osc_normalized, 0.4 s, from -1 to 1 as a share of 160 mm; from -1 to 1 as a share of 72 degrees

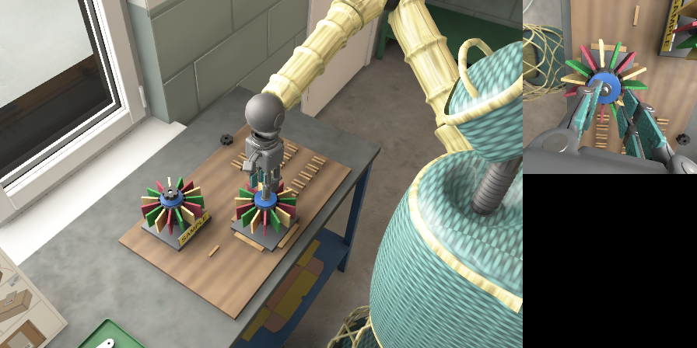R 521 33 167, 0 0 -100, 98 -18 0, 35. Camera 59 681 1046, 40 -56 -73, -81 -59 0

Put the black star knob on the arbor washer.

[0.475, -0.314, -0.006, 0.001, -0.001, -0.011, -0.02]
